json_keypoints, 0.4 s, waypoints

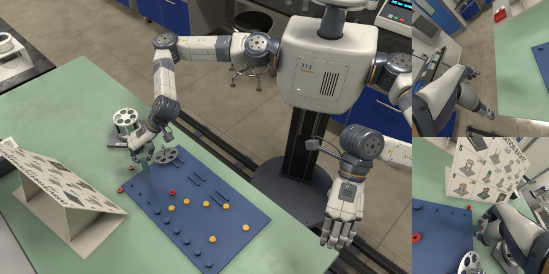R 503 -505 102, 4 -4 -100, 64 -77 6, 9, tips 15 29 124, 16 63 125, 7 44 65, -10 41 57, -22 41 52. L 609 112 230, 0 0 -100, -100 0 0, 96, tips 15 12 123, 21 -106 124, 4 -106 125, -13 -107 122, -28 -104 102. Base. Camera 1084 14 1008, -61 -28 -74, -37 93 -6
{"right": {"points": [498.4, -500.0, 221.8, 493.5, -493.8, 101.2, 512.0, -516.2, 102.8], "thumb": [15.1, 29.2, 124.0], "index": [15.6, 63.2, 125.1], "middle": [6.9, 43.6, 64.6], "ring": [-9.6, 40.8, 57.3], "little": [-21.6, 41.0, 51.7]}, "left": {"points": [608.7, 111.7, 349.8, 550.5, 111.7, 229.8, 666.5, 111.8, 229.7], "thumb": [15.1, 12.0, 123.1], "index": [21.1, -105.7, 124.2], "middle": [4.0, -106.2, 125.3], "ring": [-12.5, -106.9, 121.5], "little": [-28.1, -104.4, 102.2]}, "base": [0.0, 0.0, 0.000]}

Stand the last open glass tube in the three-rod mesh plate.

{"right": {"points": [472.1, -533.1, 283.2, 470.1, -530.3, 162.8, 482.8, -545.7, 163.9], "thumb": [15.9, 41.0, 120.8], "index": [17.3, 51.5, 121.5], "middle": [6.9, 44.6, 63.3], "ring": [-10.6, 41.7, 56.7], "little": [-21.6, 42.1, 50.5]}, "left": {"points": [608.4, 112.0, 349.9, 550.3, 111.9, 230.0, 666.3, 112.0, 229.9]}}
